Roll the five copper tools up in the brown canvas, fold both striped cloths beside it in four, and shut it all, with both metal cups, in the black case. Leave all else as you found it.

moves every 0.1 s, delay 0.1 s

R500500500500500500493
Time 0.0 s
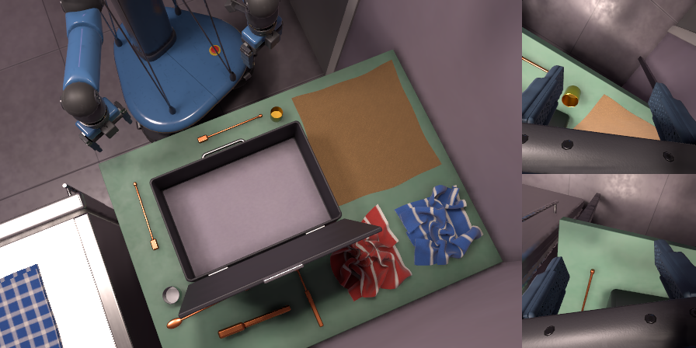C578 R405800344500600500569500572094e392766418 L502795399500600500569500572094e476761470

R509494502498500498500 L505497507498500498500
R523485505495500495486 L512492519496500496500
R532480508494500494500 L517489527495500494500
R534479509494500493493 L519489528494500494500
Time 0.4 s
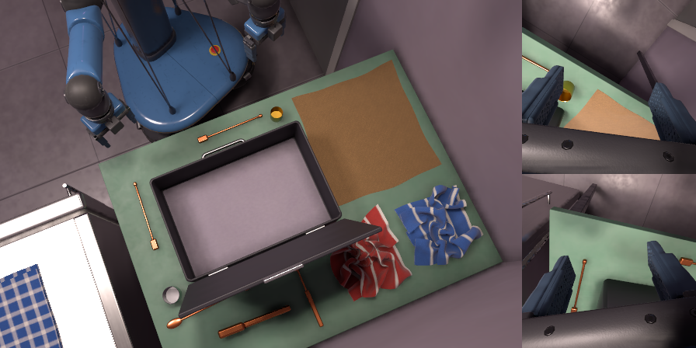C578 R414795345506600494570500572080e391766420 L507792406506600495569500572094e475764477

R533479508493500492500 L518489528494500494500
R533480507493500492492 L518489527494500493500
R533480506494500493500 L518489526494500493500
R533479507494500493493 L518490527495500494500
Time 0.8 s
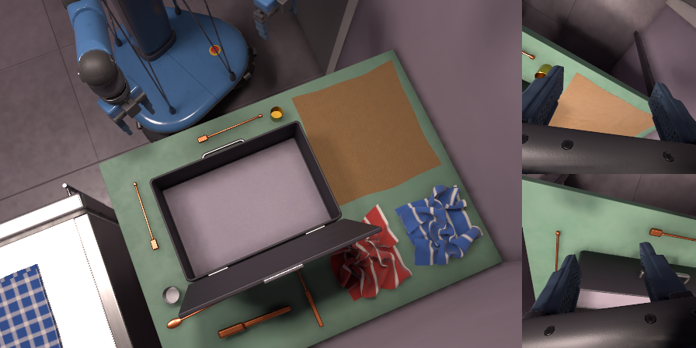C578 R429786349516597484570500572065e391766422 L515787418515598485569500572094e471766489

R534479507493500493500 L518489527495500494500
R534479508493500492493 L518489527494500493500
R533479508494499492500 L518489527494500493500
R533479507494499493493 L518489527494500494500
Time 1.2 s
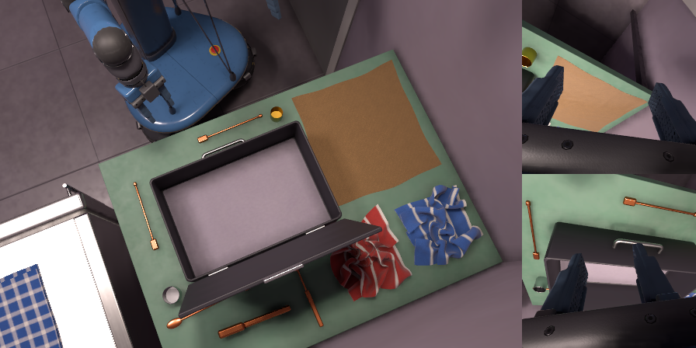C578 R444776352527593474569500572051e390766422 L523782430524594476570500572094e466766499

R533478506493500493500 L518488527494500494500
R533478507493500492500 L518488527495500493500
R524485506496500494500 L513492520496499495500
R510494502 L505497508
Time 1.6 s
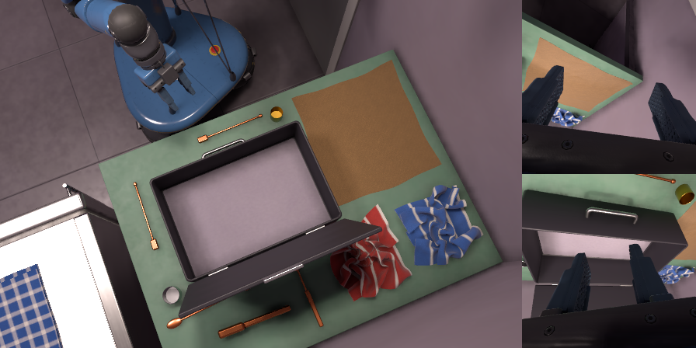C578 R457768355536587466570500572044e392766419 L530778441532589468570501572094e459766504

L501499501500500499500
hold
R500500500
hold
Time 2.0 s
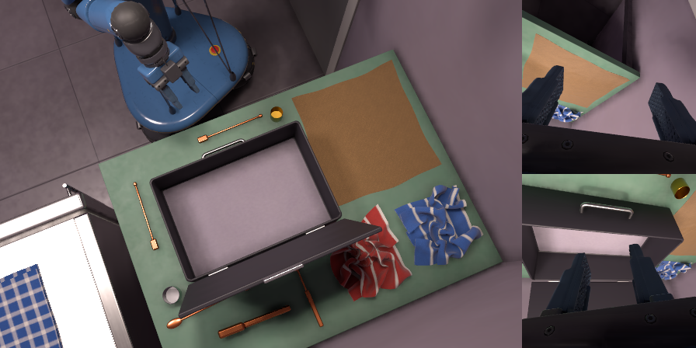C578 R458767355536587466570500572044e393766419 L530777441533589468570500572094e459766504

R500499500499500500500
B504502496
B509505490
B516508483
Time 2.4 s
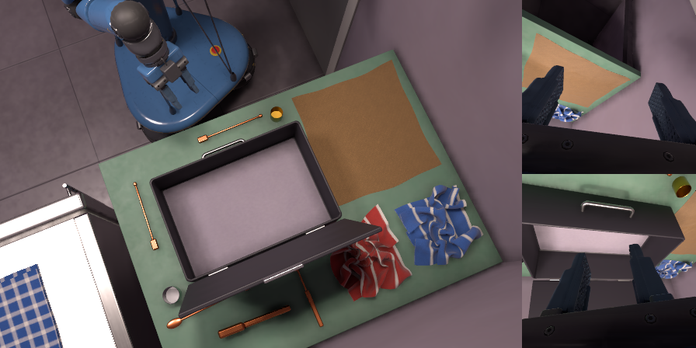C578 R457767354536586464571500571044e394766419 L531777439532589468571500571094e461766503

B522510477
B527513472
R502501499 B531515467
B534516463
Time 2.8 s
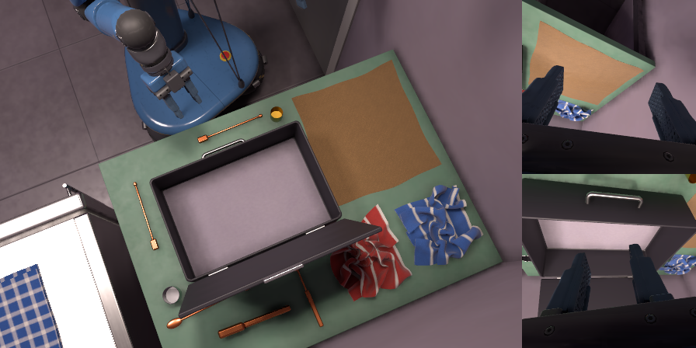C578 R460767346532586462576500565044e401766417 L541777425529589465576500565094e476766495

B537517460
B539518458
B540519457
B539518458
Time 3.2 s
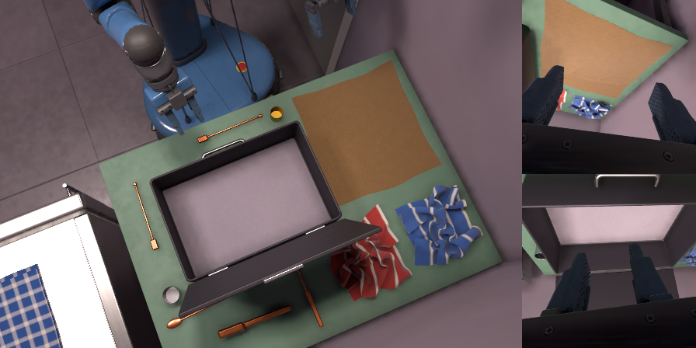C578 R461767335527586458584500554044e412766412 L551777403525589462584500554094e496766480

B537517460
B535517462
B532516466
B528513470
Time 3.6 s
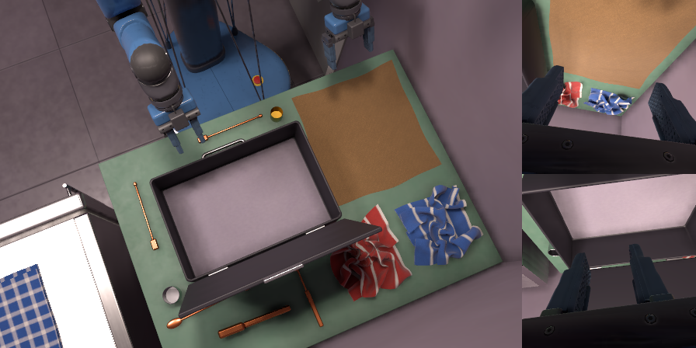C578 R461767324522587455590500544044e421766407 L558778381520589459590500544094e513766464

B523510475
B517508481
B511506488
hold
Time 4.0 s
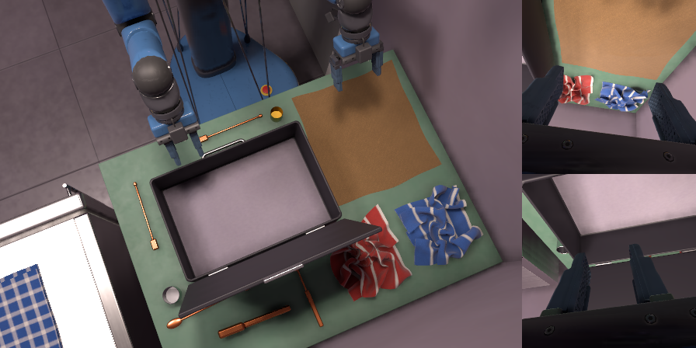C578 R460767318519587454592500539044e425766404 L561778369517589458592500538094e520766456

hold
hold
hold
hold
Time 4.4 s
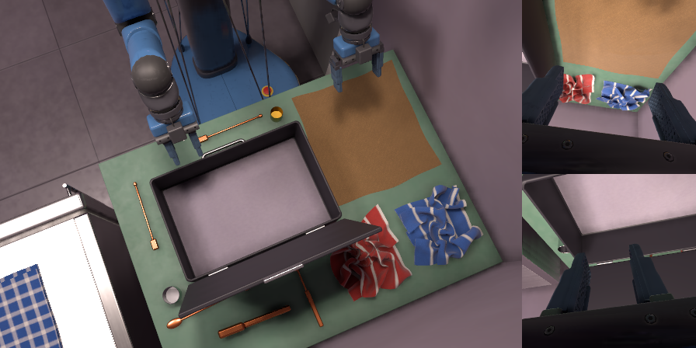C578 R460767319519586453592500538044e425766404 L560777370517589458592500538094e520766456

hold
B501501500
B507503499
B515505498
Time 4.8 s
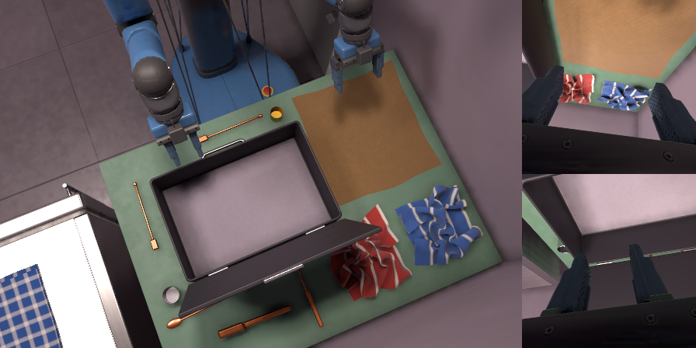C578 R460767318519586453592500538044e426766403 L561777369517589458592500538094e521766455

B523508498
B529511497
B533513497
B534513497
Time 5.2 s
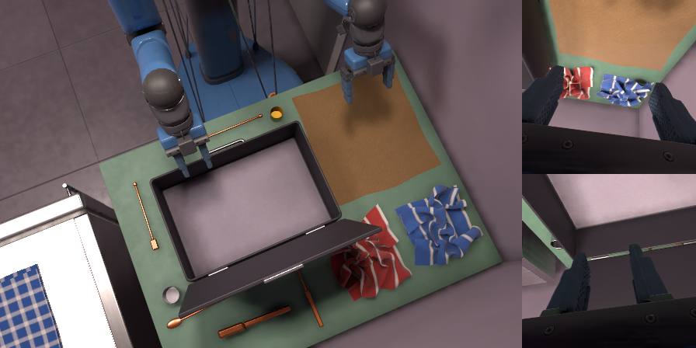C578 R468767308519586453593500538044e435766394 L570777358517589458593500537094e530766445

B533513497
B529511497
B523509497
B516506498
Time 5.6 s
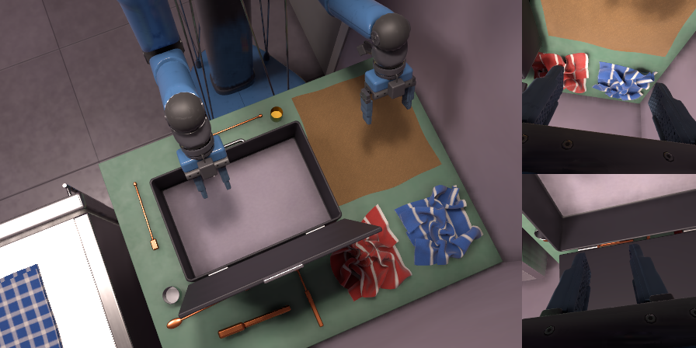C578 R477767298518587453593500537044e444766384 L579778347516589458593500537094e540766434

B508503499
hold
hold
hold
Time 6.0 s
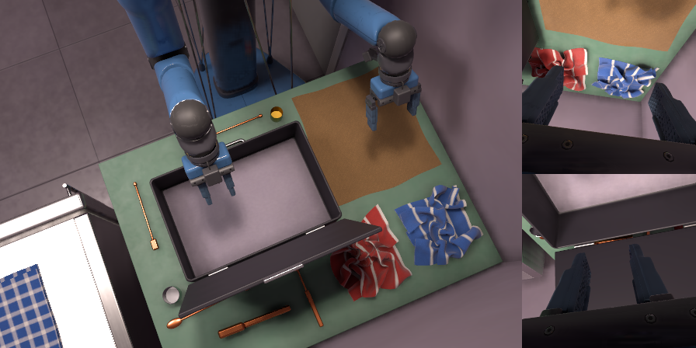C578 R478767297518587453593500537044e445766383 L580777345516589458593500536094e541766432

hold
hold
hold
R500497500e500497500 L500497500e500497500
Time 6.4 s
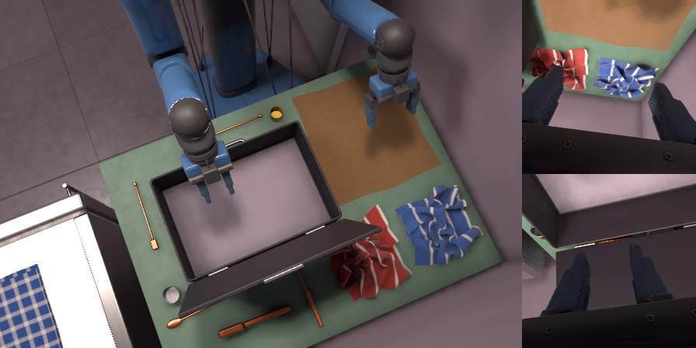C578 R478767297518587453593500537044e445766383 L580778345516589458593500536094e541766432

R499489501e500490500 L499489501e500490500
R499481501e500483499 L499481501e500483499
R500476501e501480497 L500476500e501480498
R500475500e501479497 L500475500e501480497
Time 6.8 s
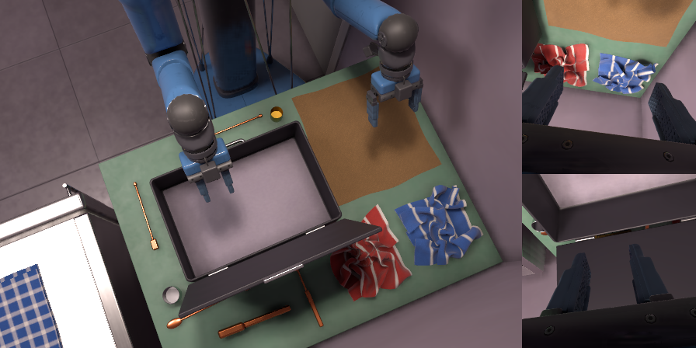C578 R478760297518586453593500537044e446760382 L580770345517589458593500536094e541760432

R500478499e501480498 L501478500e501480499
R500481499e500480500 L500481500e500480500
R500480500e500480500 L500480500e500480500
R500480501e500480501 L500480501e500480500
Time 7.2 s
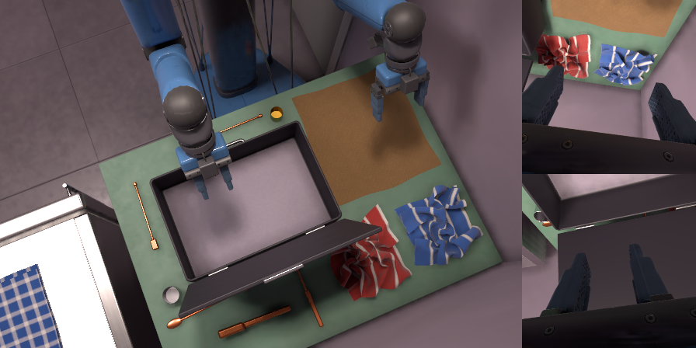C578 R478750297518587453593500537044e446751381 L580760345516589458593500536094e542751431

R500481501e500480501 L500481501e500480501
R500485501e498480504 L499486500e498480504
R500493500e498486505 L500493500e498486504
hold
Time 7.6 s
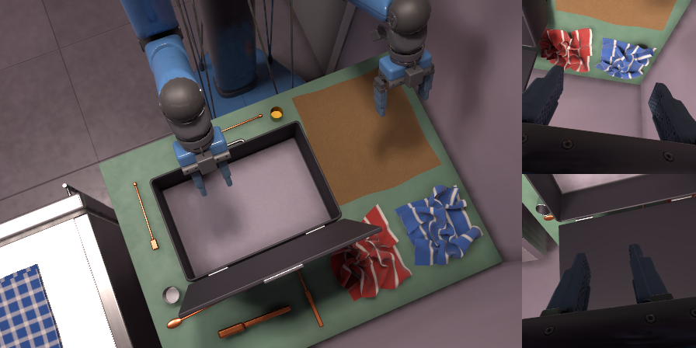C578 R478744297518586453593500537044e445743383 L580754345516589458593500536094e541743433

hold
hold
hold
R505493493497494503500 L501500505500502500500
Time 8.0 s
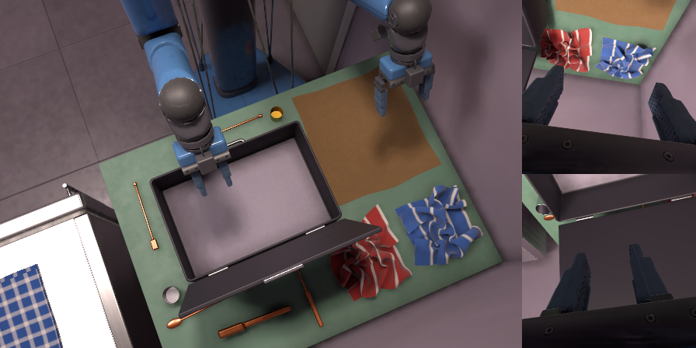C578 R478744297518587453593500537044e445743383 L580754345516589458593500536094e541743433

R511488487495488506500 L502502510501503500500
R513487485494487508500 L504503512501503500500
R512487485494487508500 L504503512501503501500
R512486485494486507500 L504502511502503501500
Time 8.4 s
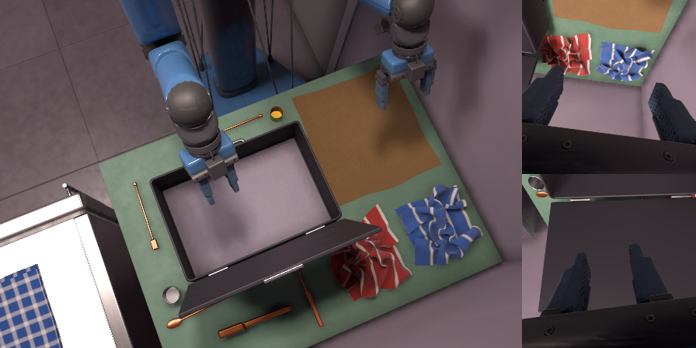C578 R483739291518584449584514553044e449743375 L581755350514590458595500532094e539742435

R513487485494486507500 L504502511502504500500
R512487484494486507500 L503502512501504500500
R512486484494487507500 L503503513501503500500
R512486485494487508500 L504503512501503500500
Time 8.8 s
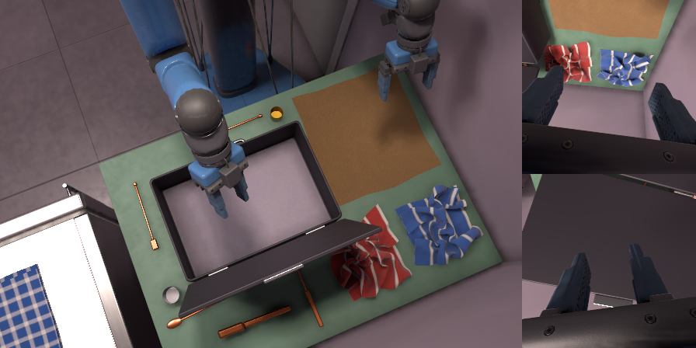C578 R488733284520582446568528567044e453741367 L583757355511591459596500526094e536742437

R513487485494486508500 L504502512502503500500
R513487485494486507500 L503502512502504500500
R512487485494487507500 L504503511501504500500
R512487485494487507500 L504503511501503501500
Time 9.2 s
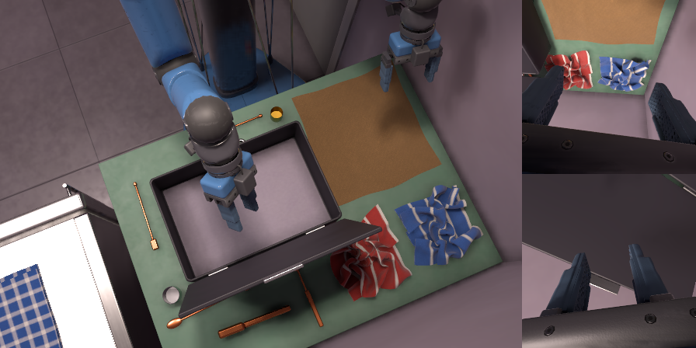C578 R494727277522579443549541577044e457739359 L585758361509591460598500521094e533741438

R512487486494487507500 L503502512502503501500
R511493487497487508500 L504503513502504500500
R510498487500487509500 L505503514502504500500
R509500487501487509500 L505503514502505500500
